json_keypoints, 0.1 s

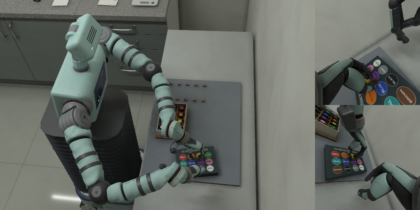R 549 -336 118, 0 0 -100, 71 71 0, 15, tips 13 20 104, 13 59 105, 6 36 62. L 552 -209 70, 4 -20 -98, -98 -20 0, 18, tips 13 -24 105, 20 -55 106, 5 -55 105. Base. Camera 623 -1014 1482, -16 60 -78, 99 15 -9
{"right": {"points": [549.7, -336.9, 237.8, 537.0, -348.9, 117.8, 561.9, -324.0, 117.8], "thumb": [12.7, 19.8, 104.5], "index": [12.9, 59.0, 105.3], "middle": [5.5, 36.1, 62.2]}, "left": {"points": [546.5, -185.1, 187.1, 533.0, -212.5, 69.5, 570.4, -204.8, 69.6], "thumb": [12.6, -24.0, 104.7], "index": [19.8, -54.8, 105.5], "middle": [5.4, -54.8, 105.3]}, "base": [0.0, 0.0, 0.000]}

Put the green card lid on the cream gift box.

{"right": {"points": [549.6, -336.8, 237.8, 537.1, -348.7, 117.8, 561.7, -324.1, 117.9], "thumb": [12.7, 19.8, 105.0], "index": [12.5, 59.1, 105.7], "middle": [5.5, 36.2, 62.3]}, "left": {"points": [546.1, -184.7, 176.1, 532.6, -212.0, 58.5, 569.9, -204.4, 58.6], "thumb": [12.6, -24.1, 104.8], "index": [19.7, -54.9, 104.7], "middle": [5.4, -54.1, 105.4]}, "base": [0.1, 0.1, 0.000]}
